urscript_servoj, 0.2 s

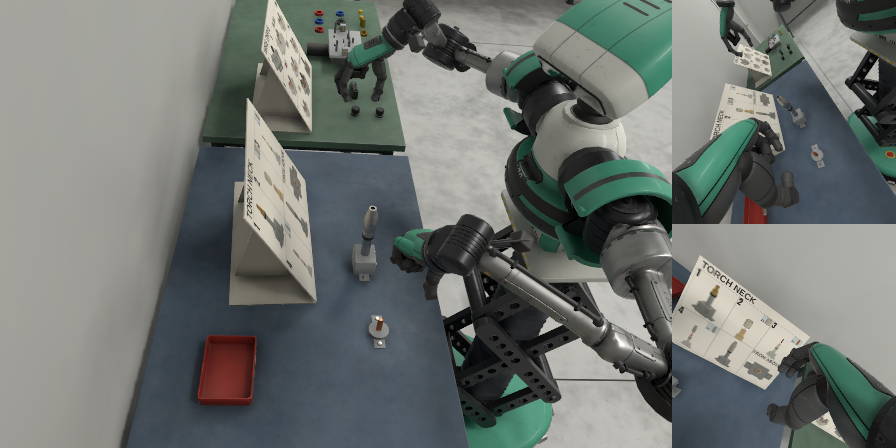R joints 75 58 -40 125 68 -105 52, 434 -209 342, 0 0 -100, 100 0 0, 47, tips 15 15 124, 24 77 126, 6 77 125, -10 40 66, -21 39 60. L joints 81 89 -61 119 125 -79 -48, 354 274 282, 1 0 -100, -19 98 0, 19, tips 17 -23 107, 17 -70 108, 6 -44 75, -10 -40 66, -21 -39 60. Torso joints 310. Base. Camera 570 862 973, -8 -72 -69, -100 3 8
servoj([1.3151, 1.0108, -0.6918, 2.1807, 1.1915, -1.8250, 0.9055]) # right
rq_move(129) # right
set_thumb([0.015, 0.015, 0.124]) # right
set_index([0.024, 0.077, 0.126]) # right
set_middle([0.006, 0.077, 0.125]) # right
set_ring([-0.010, 0.040, 0.066]) # right
set_little([-0.021, 0.039, 0.060]) # right
servoj([1.4170, 1.5606, -1.0585, 2.0727, 2.1841, -1.3873, -0.8322]) # left
rq_move(206) # left
set_thumb([0.017, -0.023, 0.107]) # left
set_index([0.017, -0.070, 0.108]) # left
set_middle([0.006, -0.044, 0.075]) # left
set_ring([-0.010, -0.040, 0.066]) # left
set_little([-0.021, -0.039, 0.060]) # left
set_torso([0.310])
set_base([0.000, 0.000, 0.0000])

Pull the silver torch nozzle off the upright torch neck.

servoj([1.3833, 0.9266, -0.8421, 2.2304, 1.1414, -1.8212, 1.0577]) # right
rq_move(147) # right
set_thumb([0.015, 0.017, 0.124]) # right
set_index([0.024, 0.077, 0.125]) # right
set_middle([0.006, 0.076, 0.125]) # right
set_ring([-0.010, 0.040, 0.065]) # right
set_little([-0.021, 0.038, 0.060]) # right
servoj([1.4160, 1.5620, -1.0592, 2.0710, 2.1849, -1.3881, -0.8354]) # left
rq_move(209) # left
set_thumb([0.016, -0.023, 0.107]) # left
set_index([0.017, -0.067, 0.108]) # left
set_little([-0.021, -0.038, 0.061]) # left
